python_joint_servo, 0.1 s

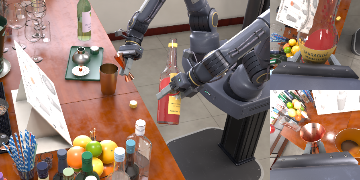R joints -31 37 -43 119 -75 -45 -106, 515 -101 164, 57 59 -58, 34 -81 -49, 18. L joints -10 11 -22 100 22 45 -120, 516 248 292, 48 -40 -78, -87 -9 -49, 78. Torso joints 483. Base. Camera 1232 1271 1294, -39 -68 -62, -89 45 6
right.servo_j([-0.537, 0.645, -0.756, 2.083, -1.315, -0.783, -1.844])
right.gripper.move(0.018)
left.servo_j([-0.167, 0.186, -0.390, 1.742, 0.387, 0.780, -2.096])
left.gripper.move(0.078)
torso.move(0.483)
base.move(0.000, 0.000, 0.000)

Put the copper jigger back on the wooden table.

right.servo_j([-0.713, 0.828, -0.798, 2.031, -0.903, -0.650, -2.103])
right.gripper.move(0.013)
left.servo_j([-0.169, 0.179, -0.390, 1.741, 0.382, 0.785, -2.092])
left.gripper.move(0.068)
